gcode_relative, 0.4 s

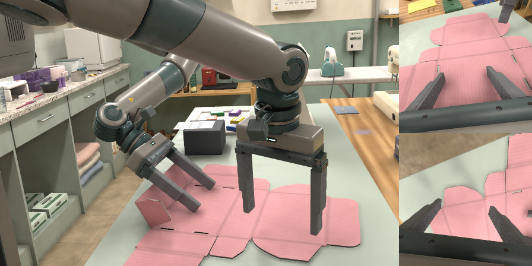R 723 -141 63, 0 13 -99, -91 40 5, 114. L 543 14 19, 79 -6 -61, -8 -100 0, 100. Base. Camera 762 -778 406, -25 92 -29, 97 24 -7

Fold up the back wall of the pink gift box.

T1 G91 G1 X10.0 Y8.5 Z-9.6 A-2.2 B1.2 C-1.9 S114.1
T2 G91 G1 X-0.1 Y0.4 Z0.1
